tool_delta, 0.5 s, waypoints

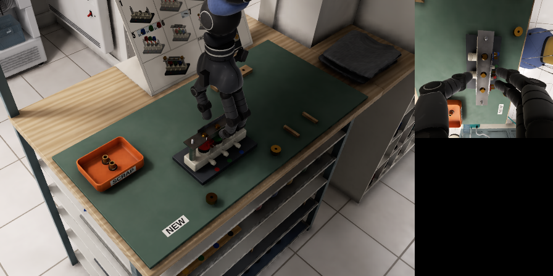R 48 662 695, 3 100 -3, 68 -5 -73, 48, tips 0 -36 177, 15 35 178, -15 35 178. Base. Camera 785, 3 72 69, 100 -4 0

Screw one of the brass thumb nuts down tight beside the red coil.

R476523476500503428483t500509500i500492500m500492500 B500500500
